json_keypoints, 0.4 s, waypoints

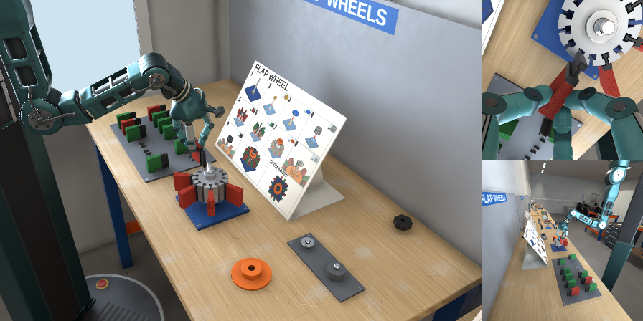R 350 213 145, 4 5 -100, -58 -81 -6, 11, tips 0 -21 152, 9 5 151, -10 6 151. Base. Camera 833 -650 765, -31 77 -56, 93 37 0
{"arm": {"points": [345.4, 207.6, 264.9, 359.1, 226.1, 146.1, 341.1, 200.8, 144.2], "thumb": [0.0, -20.6, 152.5], "index": [8.5, 4.9, 150.9], "middle": [-9.5, 5.5, 150.7]}, "base": [0.0, 0.0, 0.000]}

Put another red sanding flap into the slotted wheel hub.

{"arm": {"points": [344.8, 203.6, 256.7, 356.3, 218.9, 137.9, 344.6, 202.7, 136.3], "thumb": [0.0, -6.6, 145.5], "index": [5.5, -4.1, 146.7], "middle": [-8.5, -2.5, 147.5]}, "base": [0.1, 0.0, 0.000]}
